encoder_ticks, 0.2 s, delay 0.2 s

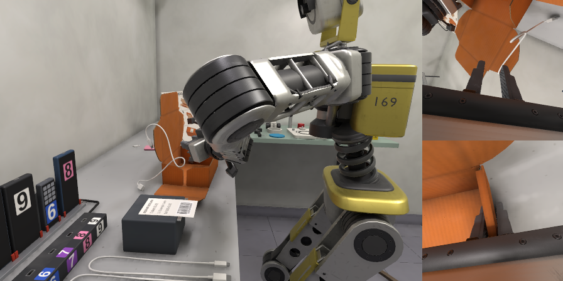R joints 71 51 -96 107 44 -61 61, 499 -217 24, 49 0 -87, 13 -99 7, 14. L joints 82 60 -124 138 -45 -47 -49, 399 81 172, 76 -63 -15, 58 76 -29, 28. Torso joints 387. Base. Camera 140 786 354, 26 -94 -23, -96 -28 2
2851,2633,960,3263,2545,1355,2745,14,2981,2729,633,3615,1531,1513,1488,28,387,0,0,2048

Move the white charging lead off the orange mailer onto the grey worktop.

2846,2630,958,3258,2534,1359,2752,14,2958,2722,666,3511,1378,1551,1540,28,387,0,0,2048
